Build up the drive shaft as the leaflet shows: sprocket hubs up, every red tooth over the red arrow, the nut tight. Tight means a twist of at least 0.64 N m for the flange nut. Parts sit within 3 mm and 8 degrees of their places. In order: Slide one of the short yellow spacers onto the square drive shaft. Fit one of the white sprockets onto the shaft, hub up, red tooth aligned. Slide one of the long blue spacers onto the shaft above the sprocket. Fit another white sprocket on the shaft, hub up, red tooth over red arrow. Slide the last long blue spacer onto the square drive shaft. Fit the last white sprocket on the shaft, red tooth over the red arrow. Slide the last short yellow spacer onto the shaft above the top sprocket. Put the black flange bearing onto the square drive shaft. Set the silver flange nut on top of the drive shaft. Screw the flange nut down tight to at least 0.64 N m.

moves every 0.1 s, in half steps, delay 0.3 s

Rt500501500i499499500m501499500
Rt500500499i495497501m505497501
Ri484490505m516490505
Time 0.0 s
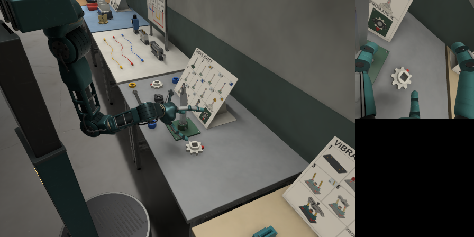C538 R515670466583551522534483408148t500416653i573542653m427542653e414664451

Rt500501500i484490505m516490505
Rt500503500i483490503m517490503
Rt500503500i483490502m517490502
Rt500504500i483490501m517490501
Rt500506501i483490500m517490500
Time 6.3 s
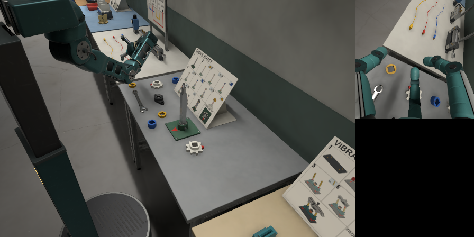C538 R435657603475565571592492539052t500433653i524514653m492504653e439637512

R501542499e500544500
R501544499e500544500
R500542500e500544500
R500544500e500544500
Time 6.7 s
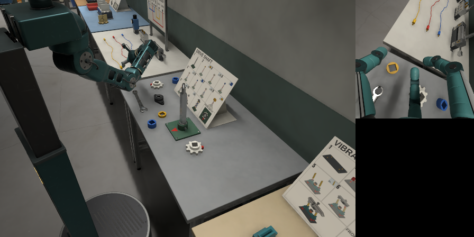C538 R435668603475565571592492539052t500433653i524514653m492504653e439647511

R500542500e500544500
R500544500e500544500
R500542500e500544500
R500538500e500542500
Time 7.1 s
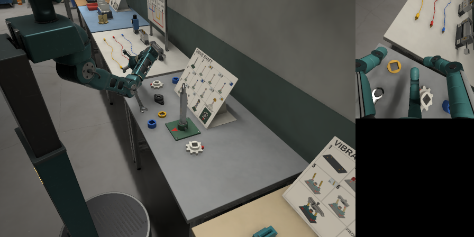C538 R435676603475565571592492539052t500433653i524514653m492504653e439656511

R500528500e501540501
R500514500
R500504500
hold
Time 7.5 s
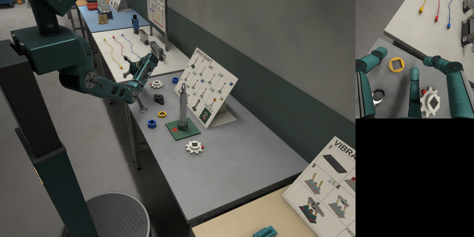C538 R435686603475565571592492539052t500433653i524514653m492504653e439666511

hold
hold
hold
R499502501500506500500
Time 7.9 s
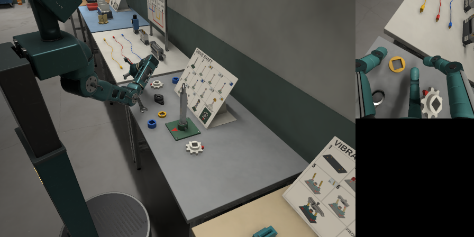C538 R435688603475565571591492539052t500433653i524514653m492504653e439668512

R498500504500510500500
R497500506499516499500
R496500507496522498500
R494500508496530498500
R494498511497536497500
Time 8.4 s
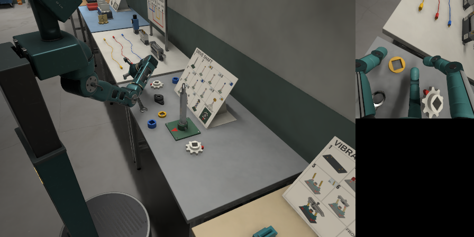C538 R435688603477565572593492537052t500433653i524514653m492504653e438669511

R493500510497538497500
R493498507497538497500
R494498505496538498500
R494498505497538497500
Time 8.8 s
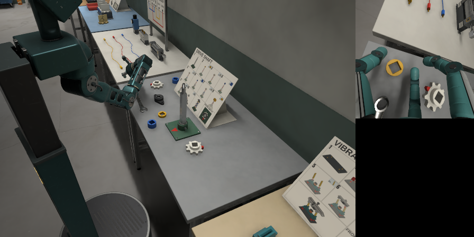C538 R434688605494568573598491517052t500433653i524514653m492504653e433673509

R493500504499538499500
R493498501499536499500
R493498498499536499500
R493498498500538497500
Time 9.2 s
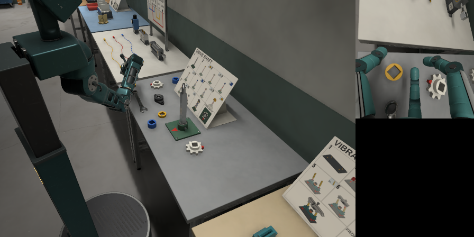C538 R434688607512570571599490493052t500433653i524514653m492504653e427676508

R492500497500538497500
R492498497501538499500
R492500494500538500500
R493500493500538500500
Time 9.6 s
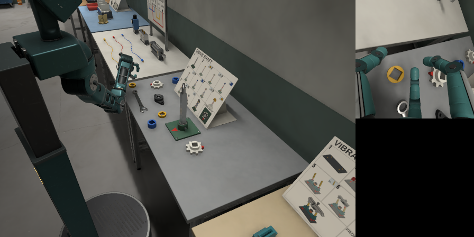C538 R433688607534570563592488463052t500433653i524514653m492504653e420678507

R495500491501538499500
R493500490503538497500
R492500488503536497500
R492500488501536499500
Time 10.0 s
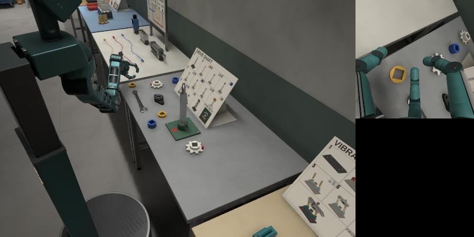C538 R432688605550570551579488439052t500433653i524514653m492504653e414678508

R493502487501538499500
R493502487504538499500
R495502486506538497500
R493502484504536499500
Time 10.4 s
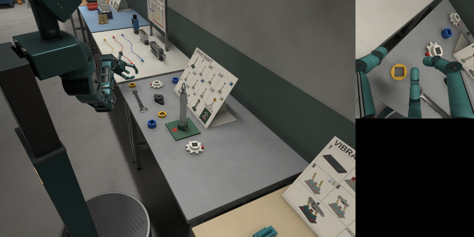C538 R431688603563568537559488420052t500433653i524514653m492504653e408677509

R492504486504532499500
R495502489503528497500
R497502491503520497500
R499502493501514499500
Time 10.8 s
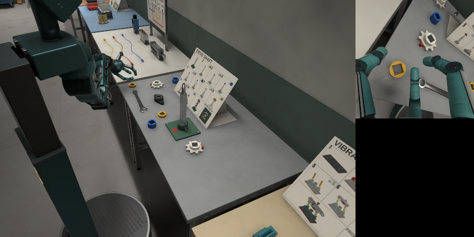C538 R430688599572567520535490407052t500433653i524514653m492504653e403675511

hold
hold
hold
R500508500
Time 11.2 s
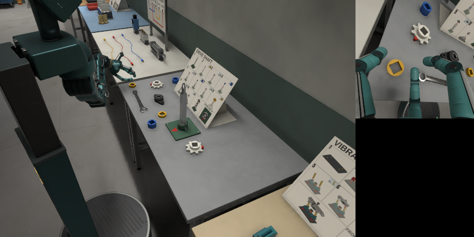C538 R429689597575565510520492402052t500433653i524514653m492504653e400673513

R499520499
R500538497
R500548500
R500552500
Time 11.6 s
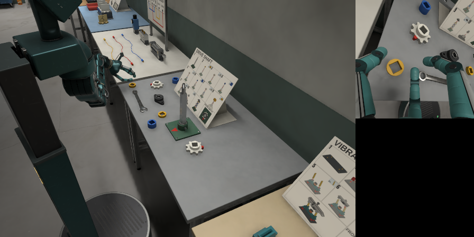C538 R429690597575565509519492402052t500433653i524514653m492504653e400672513

R500546500
R500534500
R500522500
R500512500
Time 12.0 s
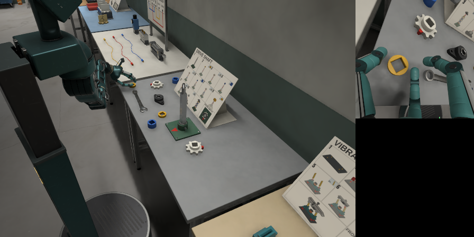C538 R429698597575565509519492402052t500433653i524514653m492504653e400675511

hold
hold
hold
Rt500517500
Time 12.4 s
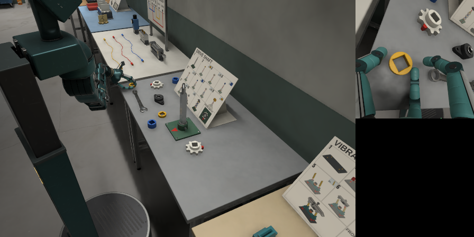C538 R429703597575565509519492402052t500433653i524514653m492504653e401676510

hold
hold
Rt500506499
Rt500508499m502499500
Rt500511498m503498499
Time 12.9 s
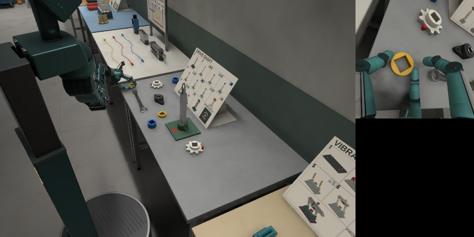C538 R429703597575565509519492402044t500446653i524514653m492505653e401676510

Rt500512498m504498498
Rt500513498m505497497
Rt500513498m507496496
Rt500513499m509495495
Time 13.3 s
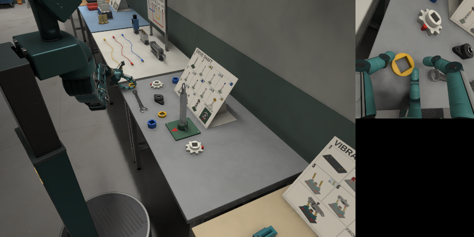C538 R429703597575565509519492402043t500449652i524514653m491505654e401676510

hold
hold
R501490499
R501476499
R501454499500502500500
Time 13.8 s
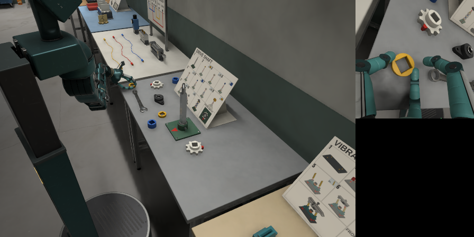C538 R429703597575565509519492402042t500449652i524514653m491505653e401676510

R506438497500504500500
R529434484500512500500
R555438468499520501500
R573446455497522500500
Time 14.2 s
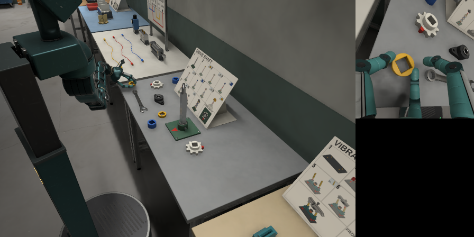C538 R429699596575565509519492402042t500450652i524514653m491505653e400675511

R582452450499522499500
R586458446499522499500
R586460446497520500500
R585462444497518500500
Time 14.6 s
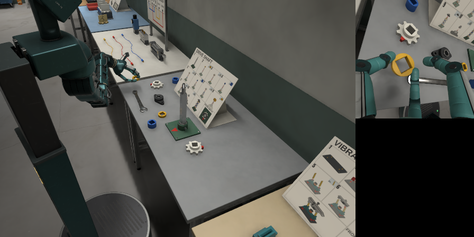C538 R436687592575566502510491401042t500450652i524514653m491505653e404673513

R584464443499518499500
R585464442499520499500
R585464442497520500500
R584464440497518500500
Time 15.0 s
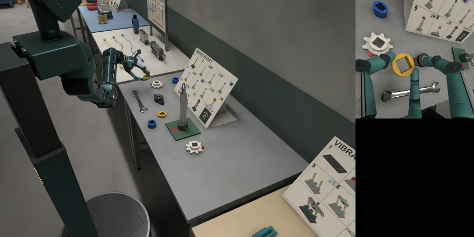C538 R454678580575566490495490401042t500450652i524514653m491505653e412674513

R582466439499516499500
R581466437499516499500
R580466436497518500500
R578464434499518501500
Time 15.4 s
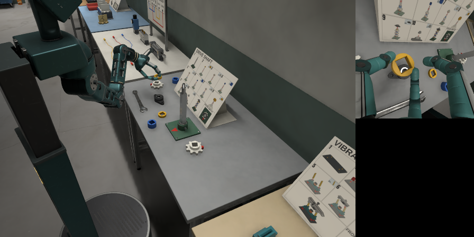C538 R474670566572566478481489403042t500450652i524514653m491505653e421673512

R578464434500516500500
R578466431499516499500
R577466430497516500500
R575466431499516501500
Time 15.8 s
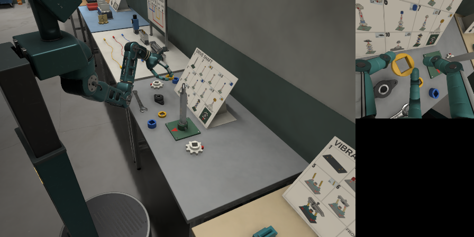C538 R491663552569566469469488406042t500450652i524514653m491505653e431672512

R574466430500514500500
R573464428499514499500
R570466428497514500500
R561470437499512501500
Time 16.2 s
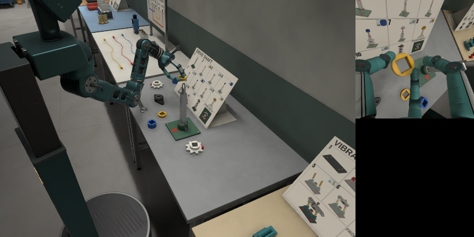C538 R505656539565565461460487409042t500450652i524514653m491505653e443668510

R551476446500510500500
R538480461499508499500
R525486474
R512494486500502500500
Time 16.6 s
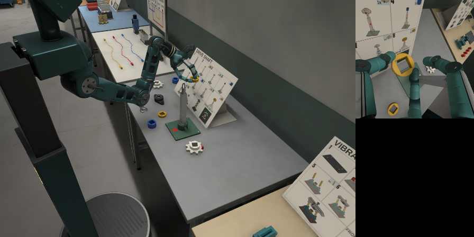C538 R521649523560565454450486415042t500450652i524514653m491505653e455664506

R503498494
R500500500
hold
B499500501
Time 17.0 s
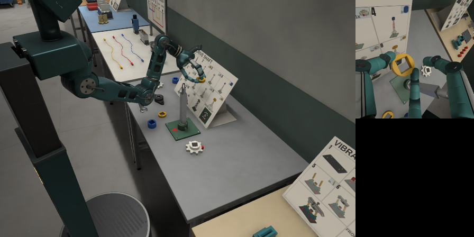C538 R527646516558565451447486417042t500450652i524514653m491505653e460661504

B492500507
B479500519
B464499534
R489492497 B452498546
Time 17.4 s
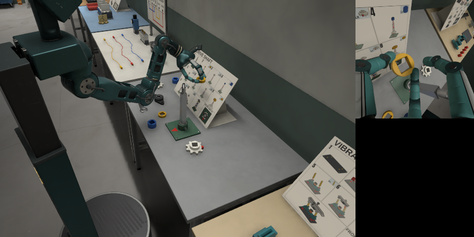C538 R527646516558565451446486417042t500450652i524514653m491505653e460661504

B443497554
B439497556
B440497555
B444497551
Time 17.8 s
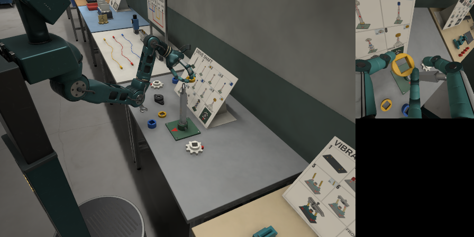C538 R511646519562565456454485413042t500450652i524514653m491505653e444661500

B453498544
B465499531
B480499517
R507506505
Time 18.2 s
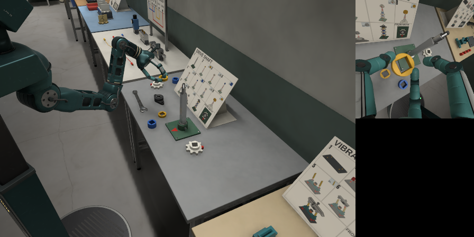C538 R478645518569565467468486406042t500450652i524514653m491505653e416661489

R509506505
hold
hold
hold
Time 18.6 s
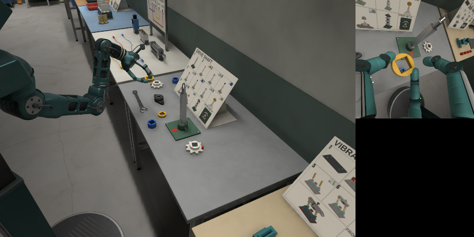C538 R465645515571565472475486404042t500450652i524514653m491505653e406661483

R505492493500502500500 B500500500
R520490490
R540482481500506500500
R557472470500508500500
